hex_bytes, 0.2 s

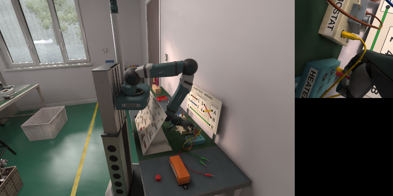R 314 631 787, 60 49 -63, 70 5 71, 0, tips 17 36 106, 19 55 107, 7 45 62. Base. Camera 1491, -2 40 92, 100 4 0

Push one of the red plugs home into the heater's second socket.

8127F8806867964851FFF800800800800800800800800800800800800
